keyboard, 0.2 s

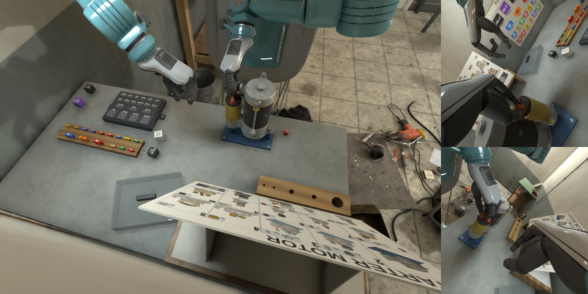R -108 406 395, 0 100 0, 93 0 -36, 10, tips 15 29 124, 16 64 125, 6 44 74. L 26 467 485, 14 97 -20, 46 11 88, 5, tips 15 -34 124, 15 -64 125, 7 -44 74. Base. Camera 668, -3 85 52, 100 4 0

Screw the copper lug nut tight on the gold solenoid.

L> w1 k1 q8 j2 x5 thumb 1 -10 -3 index 2 10 -3 middle 0 0 -4
